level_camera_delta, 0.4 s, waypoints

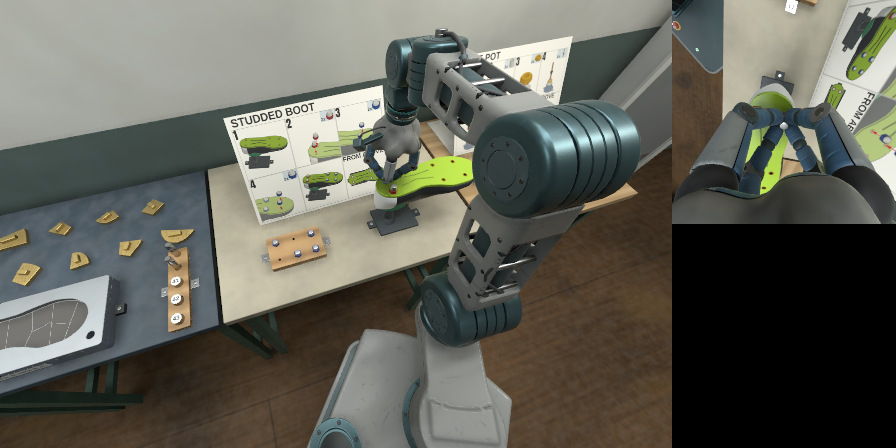R 125 501 465, 0 100 0, 21 0 98, 11, tips 0 -14 157, 15 0 157, 0 15 157, -15 0 156. Base. Head 25 57. Camera 1493, 0 84 54, 100 0 0

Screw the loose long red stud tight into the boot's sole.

R500501501501604500489t500504498i493500497m500494497r505500497 B500500500
